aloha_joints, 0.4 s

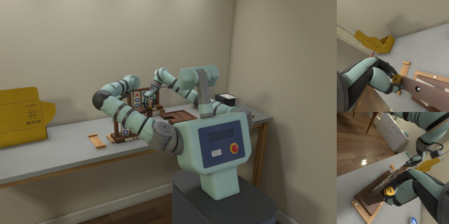R joints 109 20 -30 53 129 -120 -2, 604 63 971, -1 1 -100, -17 99 1, 24, tips 13 21 105, 18 58 105, 4 58 105. L joints 131 72 -92 100 128 -131 156, 598 276 971, 0 0 -100, -51 -86 0, 24, tips 13 -21 105, 18 -58 105, 3 -58 105. Torso joints 93. Base. Camera -873 755 1526, 82 -46 -34, -48 -88 2
[2.295, 1.262, -1.601, 1.742, 2.238, -2.293, 2.722, 0.30, 0.013, -0.021, 0.105, 0.018, -0.058, 0.105, 0.003, -0.058, 0.105, 1.895, 0.343, -0.524, 0.928, 2.254, -2.087, -0.040, 0.30, 0.013, 0.021, 0.105, 0.018, 0.058, 0.105, 0.004, 0.058, 0.105, 0.093, 0.000, 0.000, 0.000]

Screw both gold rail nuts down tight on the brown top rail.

[2.332, 1.233, -1.658, 1.708, 2.298, -2.325, 2.815, 0.05, 0.014, -0.034, 0.101, 0.017, -0.050, 0.103, 0.003, -0.054, 0.104, 1.925, 0.319, -0.519, 0.847, 2.304, -2.148, -0.109, 0.06, 0.013, 0.034, 0.101, 0.017, 0.050, 0.103, 0.004, 0.054, 0.104, 0.093, 0.000, 0.000, 0.000]
